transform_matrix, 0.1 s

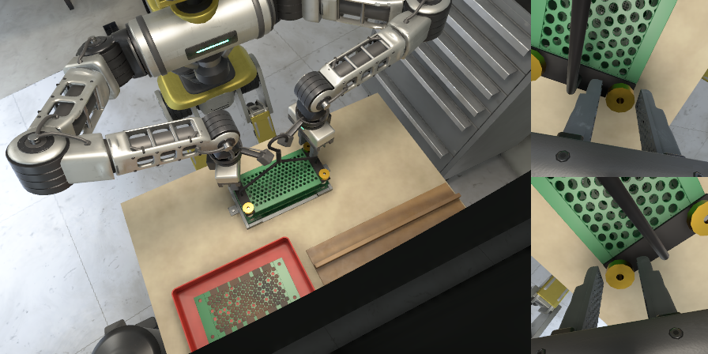R 327 -68 81, 0 0 -100, 91 -41 0, 34. L 331 130 81, 0 0 -100, -99 -13 0, 34. Base. Camera 705 -120 850, -41 14 -90, 43 90 -5
right matrix: 0.410 0.912 -0.004 0.327 0.912 -0.410 0.002 -0.068 0.000 -0.004 -1.000 0.081; gripper: 0.034
left matrix: 0.134 -0.991 0.003 0.331 -0.991 -0.134 0.003 0.130 -0.002 -0.003 -1.000 0.081; gripper: 0.034
base: 0.000 0.000 0.000

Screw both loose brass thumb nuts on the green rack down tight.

right matrix: -0.092 0.996 -0.004 0.328 0.996 0.092 0.000 -0.068 0.000 -0.004 -1.000 0.081
left matrix: 0.605 -0.797 0.001 0.331 -0.797 -0.605 0.003 0.130 -0.002 -0.003 -1.000 0.081
